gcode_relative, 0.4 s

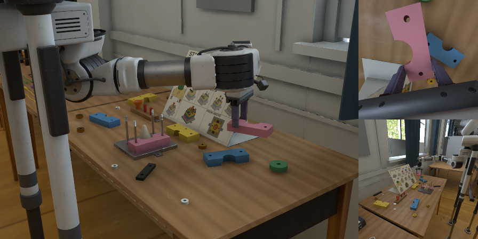R 749 -12 115, 1 -1 -100, -92 -40 -1, 54. Base. Camera -112 -931 564, 53 78 -33, 82 -57 -2

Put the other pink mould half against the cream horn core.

G91 G1 X-51.5 Y68.1 Z21.7 A0.4 B0.2 C-37.9 S44.4
